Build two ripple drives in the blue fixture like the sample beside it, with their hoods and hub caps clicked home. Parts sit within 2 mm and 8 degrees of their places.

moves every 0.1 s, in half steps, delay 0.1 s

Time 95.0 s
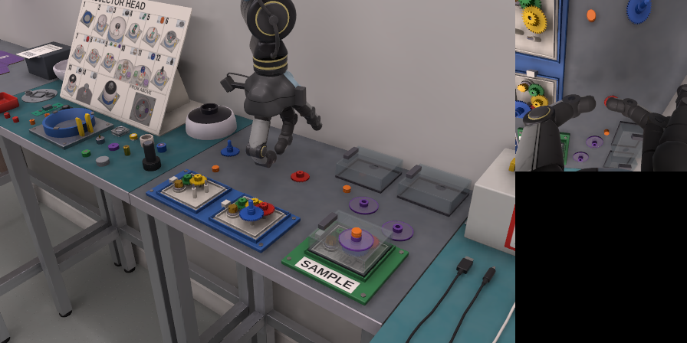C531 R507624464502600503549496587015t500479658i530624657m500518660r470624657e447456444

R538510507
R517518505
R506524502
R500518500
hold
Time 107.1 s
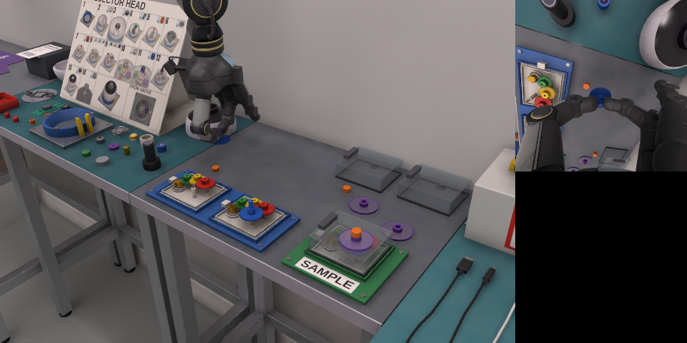C531 R476620480503600504543495590007t500483658i530598675m500513660r470602674e427448454

R464500380499486502500
R465500393497488501500
R473502412498492499500
R481506441500494500500
R490512466
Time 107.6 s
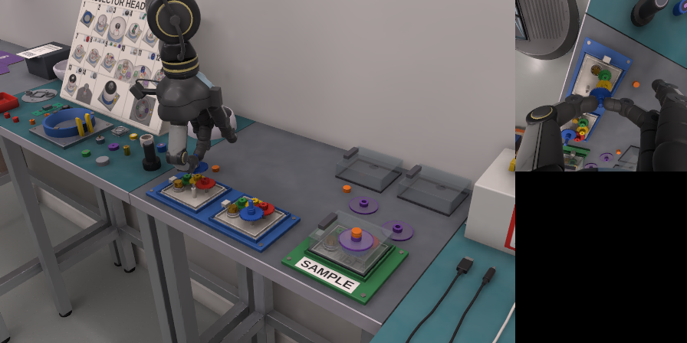C531 R467620452503600504533495594007t500483658i530595676m500513660r470603673e435440435

R497512486
R499508497497500501500
hold
hold
hold
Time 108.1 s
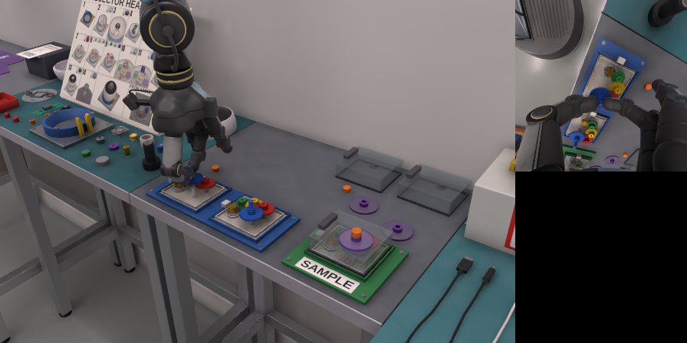C531 R466622448502600504531496595007t500483658i530595676m500513660r470603673e438441432

R500506500
R498514499
R498516499
R500514500
R500512500
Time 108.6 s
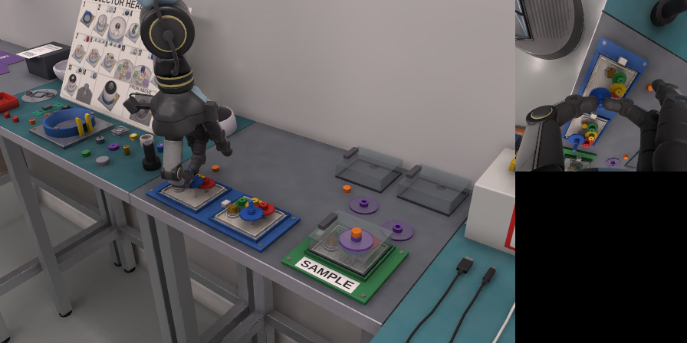C531 R466624448502600504531496595007t500483658i530595676m500513660r470603673e440442433

R500510500
hold
R500502500
R500500500
hold
